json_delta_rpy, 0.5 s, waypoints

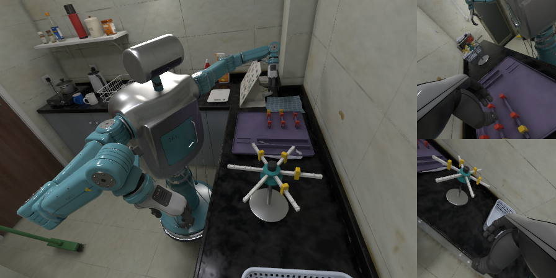R 489 -309 312, -24 -9 -97, 84 47 -26, 52, tips 15 14 124, 21 80 125, 4 80 125. L 282 637 215, 0 -1 -100, -55 84 -1, 23, tips 15 -28 124, 24 -66 126, 7 -66 125. Base. Camera 782 -398 766, -58 53 -62, 75 65 -14

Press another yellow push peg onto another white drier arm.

{"right": {"position": {"x": 0.1, "y": 0.0, "z": -0.1}, "thumb": {"thumb_x": -0.2, "thumb_y": 0.2, "thumb_z": -0.1}, "index": {"index_x": -0.1, "index_y": -0.3, "index_z": -0.3}, "middle": {"middle_x": 0.0, "middle_y": 0.1, "middle_z": 0.0}}, "left": {"position": {"x": -10.7, "y": 17.5, "z": -134.9}, "rotation": {"roll": 0.8, "pitch": 0.1, "yaw": -3.2}, "thumb": {"thumb_x": 0.3, "thumb_y": 0.8, "thumb_z": 0.0}, "middle": {"middle_x": 0.0, "middle_y": -0.1, "middle_z": 0.0}}}
